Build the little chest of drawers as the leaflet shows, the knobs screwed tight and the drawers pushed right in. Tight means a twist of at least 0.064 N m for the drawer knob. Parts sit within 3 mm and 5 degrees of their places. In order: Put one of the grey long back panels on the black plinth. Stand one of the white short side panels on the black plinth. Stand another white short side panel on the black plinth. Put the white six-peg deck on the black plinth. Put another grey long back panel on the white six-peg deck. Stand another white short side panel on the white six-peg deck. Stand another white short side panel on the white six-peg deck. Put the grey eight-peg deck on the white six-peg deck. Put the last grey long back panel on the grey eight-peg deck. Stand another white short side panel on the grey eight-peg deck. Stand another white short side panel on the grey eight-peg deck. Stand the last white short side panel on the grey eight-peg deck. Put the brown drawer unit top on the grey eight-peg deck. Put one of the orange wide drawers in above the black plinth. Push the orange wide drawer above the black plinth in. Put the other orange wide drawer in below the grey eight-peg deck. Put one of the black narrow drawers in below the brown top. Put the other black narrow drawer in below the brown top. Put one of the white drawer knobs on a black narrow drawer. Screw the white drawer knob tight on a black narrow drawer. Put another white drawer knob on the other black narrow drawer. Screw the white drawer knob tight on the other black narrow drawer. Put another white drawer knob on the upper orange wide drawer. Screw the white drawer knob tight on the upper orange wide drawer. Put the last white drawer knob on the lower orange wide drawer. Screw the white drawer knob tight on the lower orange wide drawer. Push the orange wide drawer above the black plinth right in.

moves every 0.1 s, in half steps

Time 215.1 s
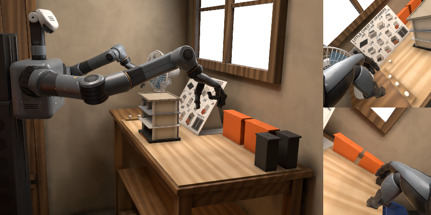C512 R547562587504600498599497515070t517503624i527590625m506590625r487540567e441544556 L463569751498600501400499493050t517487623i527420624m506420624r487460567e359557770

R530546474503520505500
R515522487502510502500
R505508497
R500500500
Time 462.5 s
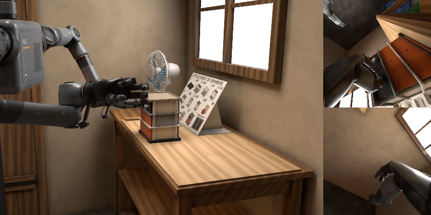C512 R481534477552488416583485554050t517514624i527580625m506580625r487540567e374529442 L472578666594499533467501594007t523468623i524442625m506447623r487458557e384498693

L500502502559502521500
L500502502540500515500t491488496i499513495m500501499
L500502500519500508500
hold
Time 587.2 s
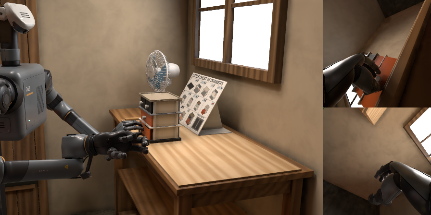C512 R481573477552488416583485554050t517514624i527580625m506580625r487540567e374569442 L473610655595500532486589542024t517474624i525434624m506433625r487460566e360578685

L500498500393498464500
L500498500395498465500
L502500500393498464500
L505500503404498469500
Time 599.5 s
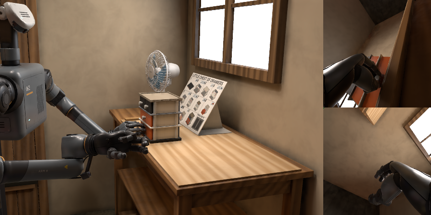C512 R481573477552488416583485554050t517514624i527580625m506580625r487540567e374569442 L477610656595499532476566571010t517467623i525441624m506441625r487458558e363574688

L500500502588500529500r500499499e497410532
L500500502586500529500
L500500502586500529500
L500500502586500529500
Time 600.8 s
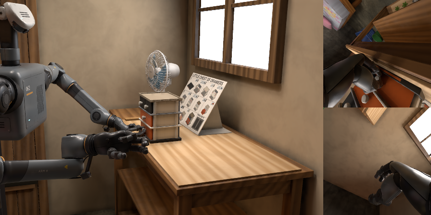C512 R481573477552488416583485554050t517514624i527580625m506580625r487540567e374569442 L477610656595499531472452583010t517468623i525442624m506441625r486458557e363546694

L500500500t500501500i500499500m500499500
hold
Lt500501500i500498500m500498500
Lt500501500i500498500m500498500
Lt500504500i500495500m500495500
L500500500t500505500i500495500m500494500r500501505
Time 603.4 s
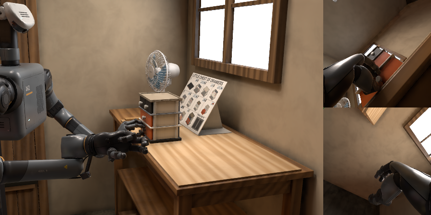C512 R481573477552488416583485554050t517514624i527580625m506580625r487540567e374569442 L476610656595499532493597524022t515472624i525433625m506433625r487460566e363587680

hold
Lt502503500
Lt502504501
Lm500499500
Lt502502501i500502500m500501500
Lt501497500i499506500m500505500
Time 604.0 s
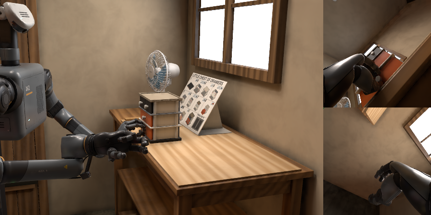C512 R481573477552488416583485554050t517514624i527580625m506580625r487540567e374569442 L476609656595500533492597524022t516471623i525433625m506434624r487460566e363587680

Lt501496500
Lt501496500i499506500m500505500
Lt500502500i499506500m500505500
Li500501499m500505500
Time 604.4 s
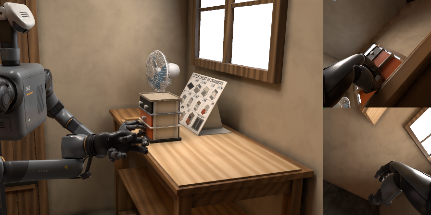C512 R481573477552488416583485554050t517514624i527580625m506580625r487540567e374569442 L476610656595500533492597524013t516469623i525439626m506440625r487460566e363587680

Lm500505500
Lt501498500i500504499m500501500
R502500502 L500502502t501492498i499508499m500502498r500500499
Lt502486496i499510497m500505496r500500497
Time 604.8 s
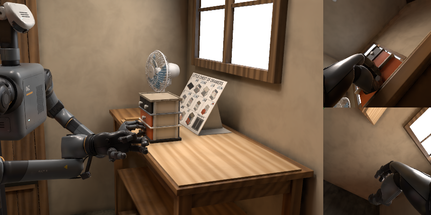C512 R481573477552488416583485554050t517514624i527580625m506580625r487540567e374569442 L476610656595499533492597524011t517469623i525441625m506442625r487460566e363587680

L502502502t502484495i499511496m500507496
L502502502513500505500r500500497
L500502502530500511500r500500497
L500502502551500517500r500500497
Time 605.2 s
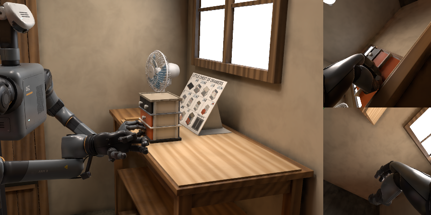C512 R481573477552488416583485554050t517514624i527580625m506580625r487540567e374569442 L476610656595499532489593534009t517468623i525441625m506443624r487460562e363584682

L500502502569500523500r500500497
L500502502580500528500
L500502502584500529500i499512496m500506498r500499497e496416536
R498500500 L502504500584500529500
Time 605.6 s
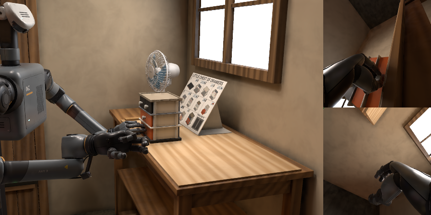C512 R481573477552488416583485554050t517514624i527580625m506580625r487540567e374570442 L477609656595499532474557578009t518467623i525440625m506443624r487460559e363569690

L502504502584500529500
L500504502584500529500t499487496m500504498r500499499
L500504502583500531500
L500506502572500526500
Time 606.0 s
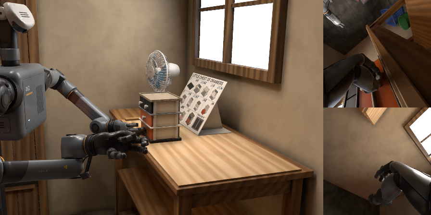C512 R481573477552488416583485554050t517514624i527580625m506580625r487540567e374569442 L477609656595499532468496595008t520467623i525440625m506445623r487458557e363551694

R502500500 L500506502555500520500t496487496i499514495r500499499
L500506502534500514500
Lt494487496m500499500
hold
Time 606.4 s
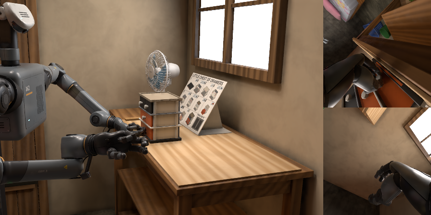C512 R481573477552488416583485554050t517514624i527580625m506580625r487540567e374569442 L477609656595499532470469590007t519467623i525439626m506447622r486457556e363546694

hold
Lt497491497i499510497
Lt500498499i500502499m500500501
Lt501501500i500499500m500499500
L499508504t501501500i500499500m500498500
Lt500502500i500499500m500497500
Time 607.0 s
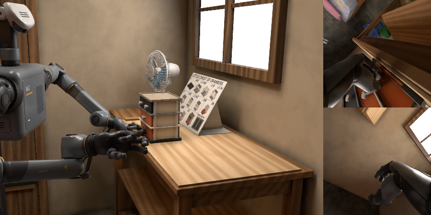C512 R481573477552488416583485554050t517514624i527580625m506580625r487540567e374569442 L477609656595499531470468590010t519469623i525437626m506447622r486457556e363546694

Lt500502500i500498500m500496501
Lt499506500i501493499m500488501r500501503
L500508502t499504500m500485502r500502506
Lt498502500i500497499m500485502r500503507
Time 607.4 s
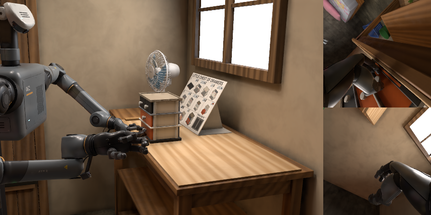C512 R481573477552488416583485554050t517514624i527580625m506580625r487540567e374569442 L477610656595499532470468590024t518474623i525432625m506434623r487459560e363546694

Li500501500m500493502r500501506
Lm500500501r500500504
Lm500503500r500500503
L498500500494500499500r500500502
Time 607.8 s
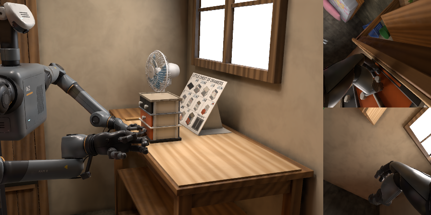C512 R481573477552488416583485554050t517514624i527580625m506580625r487540567e374569442 L477610656595499532470469590025t517474623i525432625m506432625r487460566e363546694

L491500496475500491500
L487500495450500483500
L489500495424500475500
L493500496404500469500
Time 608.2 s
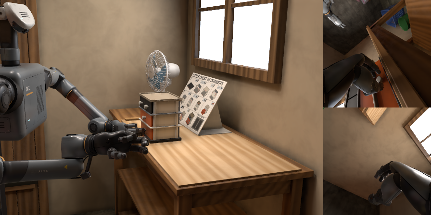C512 R481573477552488416583485554050t517514624i527580625m506580625r487540567e374569442 L475610655595500532468505595025t517474623i525433625m506432624r487460567e362552694

L495500497397500465500
L498500498397500463500
L500500498397500463500
L504498499403500466500
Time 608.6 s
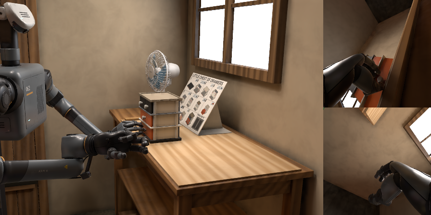C512 R481573477552488416583485554050t517514624i527580625m506580625r487540567e374569442 L474610655595500532482582554025t517473623i525433625m506432624r487460567e361575687

L510500502422500475500
L513500505449500483500
L511502505474498490500
L510502502t501502501
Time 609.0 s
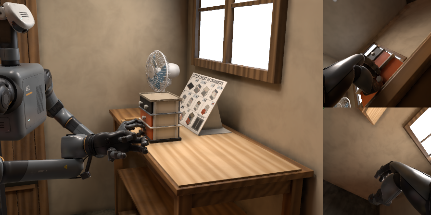C512 R481573477552488416583485554050t517514624i527580625m506580625r487540567e374569442 L476609656595499532493597524022t515471623i525433625m506432624r487460567e363587680

L508504502t502503501
L506504501
hold
Lt503504501
Lt502498501i500505500m500503501
Lt501496501i499506500m500504501
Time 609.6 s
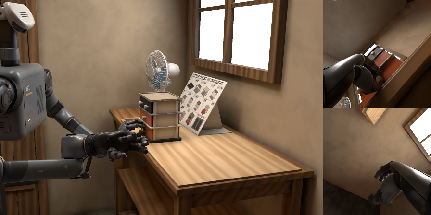C512 R481573477552488416583485554050t517514624i527580625m506580625r487540567e374569442 L476610656595499533492597524019t516470624i525435625m506434625r487460567e363587680

Lt501496500i499506500m500505500
Lt501500500i499506500m500506500
Li500502500m500506500
Li500501499m500506500
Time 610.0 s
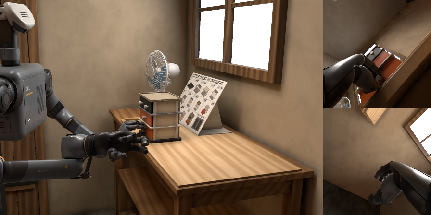C512 R481573477552488416583485554050t517514624i527580625m506580625r487540567e374569442 L476610656595499533493597524013t516469624i525439626m506441625r487460567e363587680

Lm500506499
R502500502 L500502502t501495499i500505499m500502499
Lt501488497i499509498m500504497r500500497
Lt502483495i499511497m500507496
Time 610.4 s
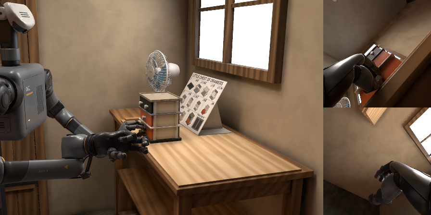C512 R481573477552488416583485554050t517514624i527580625m506580625r487540567e374570442 L476610656595499533492597524010t517468624i525440625m506443625r487460565e363587680

R500500500 L500502500505500503500r500500497
L500500502521500509500t502487496i499510497m500506497r500500497
L500500502540500513500r500500497
L502502500561500520500t501485495i499512496m500507497r500500497e493446531
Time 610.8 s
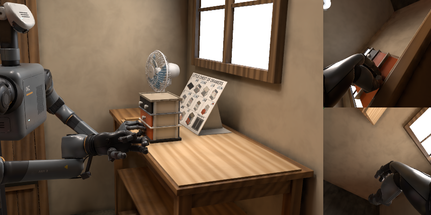C512 R481573477552488416583485554050t517514624i527580625m506580625r487540567e374570442 L476610656595499533486589544009t518467623i525439626m506444624r487460561e363583683

L502502500576500527500m500506497r500500497
R500500498 L500502498582500528500t499485495
R500502498 L500504498584502529500t497486495r500499498
L500504500584502529500
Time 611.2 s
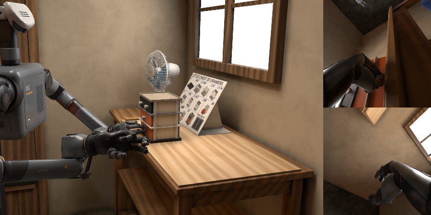C512 R481573477552487416583485554050t517514624i527580625m506580625r487540567e374569442 L477609656595499532472543586007t521466623i525438626m506447623r487459558e363566691

L500506500583500531500t495486495i499514495m500501499r500499498
L500506500583500531500
L500506500578500527500i499516494m500498501r500499499
L500508500563500522500e493468503
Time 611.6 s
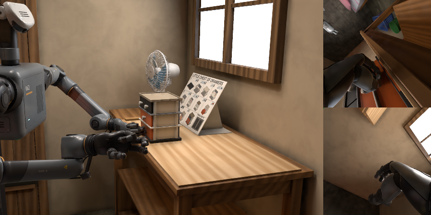C512 R481574477552488416583485554050t517514624i527580625m506580625r487540567e374569442 L477609656595498531469483593004t516465623i525437626m506451621r487458557e364549694

L500508500541500517500t500487496m500494503r500499500e490490500
L500510500520500511500e496494501
hold
Li499517494m500492504
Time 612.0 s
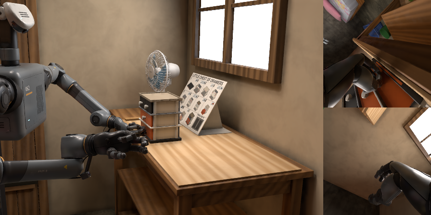C512 R481573477552488416583485554050t517514624i527580625m506580625r487540567e374569442 L477609656595498531470468590004t516465623i525438626m506452621r486457557e363546694

hold
Lt500491497i499511497m500494503
L500510502500498502500t500498499i500503499m500499500
Lt500501500i500499500
Lt500501500i500499500m500498500
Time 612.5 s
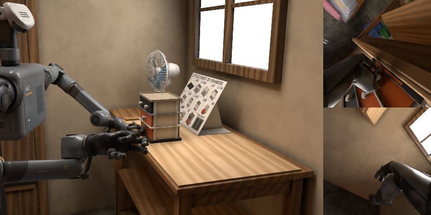C512 R481574477552488416583485554050t517514624i527580625m506580625r487540567e374569442 L477609656595498531470468590007t516467623i525436626m506453620r486457557e363547694

Lt500501500i500498500m500496501
Lt500502500i500497500m500495501
R502500502 Lt500507500i501494499m500485502r500501502
Lt501516500i501489498m500477503r500501505
L498510502t501521501i501487499m500468504r500501505
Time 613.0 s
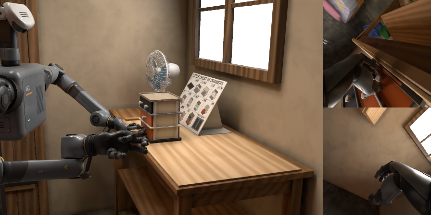C512 R481573477552488416583485554050t517514624i527580625m506580625r487540567e374569442 L477609656595499531470468590022t516474623i526430625m506442621r487458559e363547694

R502500500 L500506500t501512500i501494500m500472502r500501506
Lt500501500m500491501r500501505
Lt500496500i500496501m500503501r500501504
Li500495501m500507501
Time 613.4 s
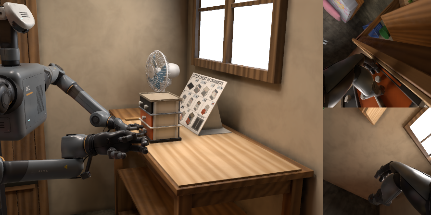C512 R481573477552488416583485554050t517514624i527580625m506580625r487540567e374569442 L477610656595499531470468590043t517483623i526428624m506420624r487460566e363547694

Li501494501
Lm500502500
Li501493501
L494502499
L471500492i501492501
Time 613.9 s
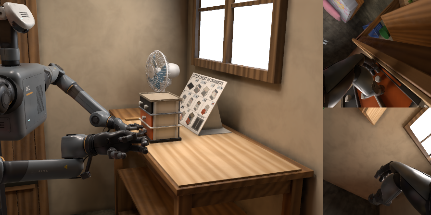C512 R481573477552488416583485554050t517514624i527580625m506580625r487540567e374569442 L477610656595499531470468590040t517482623i526427625m506425624r487460566e362547694

L457498501494500499500
L464488535482502496500i500499500
L475480560473506494500i500504499
L477474548467508493500
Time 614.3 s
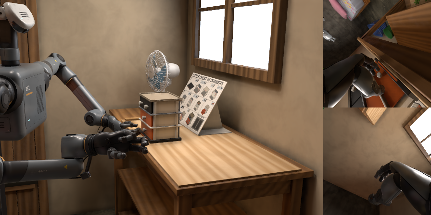C512 R481573477552487416583485554050t517514624i527580625m506580625r487540567e374569442 L469608660596501530471476593043t517482623i526421625m506425624r487460566e366531693

L474468525465506492500e564422477
L466460513465502492500i500501500e568426470
L461450512463498490500i500501500e559434466
L456438513464494488500e545442465
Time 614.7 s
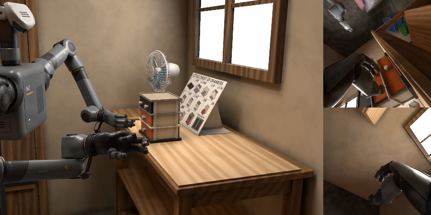C512 R481574477552488416583485554050t517514624i527580625m506580625r487540567e374569442 L461600665597504524475506597041t517482623i526424624m506425624r487460566e381514686

L454434502466492486500e530450468
L452434475472490486500
L455440453477490485500
L464452451485494486500
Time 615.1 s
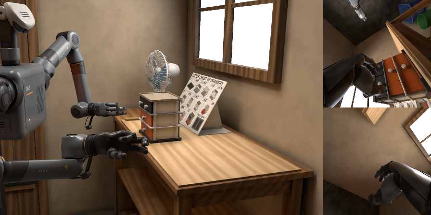C512 R481573477552488416583485554050t517514624i527580625m506580625r487540567e374569442 L452588662596503528472526592041t517482623i526425624m506425624r487460566e386504679

L476470462490496492500e490494500
L490486481
hold
hold
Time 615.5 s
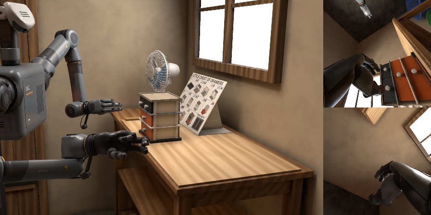C512 R481573477552488416583485554050t517514624i527580625m506580625r487540567e374569442 L448583655595500531471533590041t517482623i526425624m506425624r487460566e385503679

hold
L524506495509500496500t500505500i500496500m500496500
L549514490518500492500t500510500i501490500m500490500
L567526484524500491500t500515500i501485500m500485500
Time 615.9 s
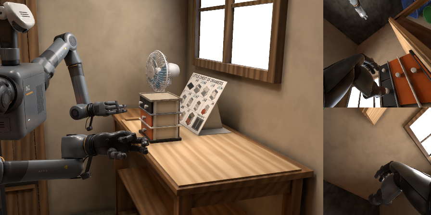C512 R481573477552488416583485554050t517514624i527580625m506580625r487540567e374569442 L453584654595495531472528592049t517486623i527420625m506420624r487460566e383508683

L572532479528500494500
L565512463529496500500t500507500
L550484441525494506500i500498500
L527462440516496512500m500499500
